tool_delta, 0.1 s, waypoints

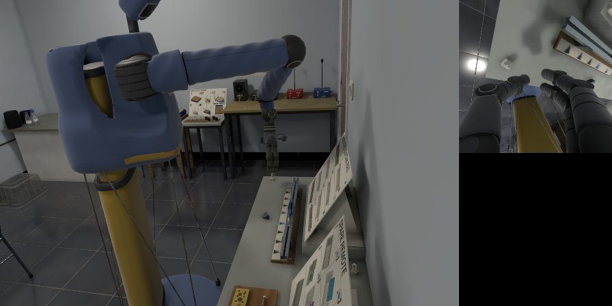R 140 704 1537, -5 94 -34, 9 -33 -94, 20, tips 0 -22 176, 15 20 178, -15 20 178. Base. Camera 798, -4 37 93, 99 10 0

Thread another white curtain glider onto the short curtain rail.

R504447500501499504501t500500500i500500501m500500500 B500500500
